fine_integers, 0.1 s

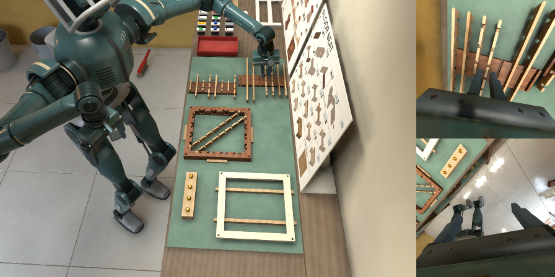R 360 -298 1188, 0 0 -100, 0 -100 0, 110. L 483 506 908, 10 7 -99, -86 -49 -12, 18. Base. Camera 972 -673 2057, -35 51 -79, 84 55 -2
36028,-29772,118766,-31414,24,-5,11000,48287,50551,90833,-26218,15254,-821,1806,0,0,0

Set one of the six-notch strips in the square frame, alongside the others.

36026,-29775,118767,-31413,32,-2,11000,48240,50522,90584,-26216,15259,-818,1806,-10,-32,3
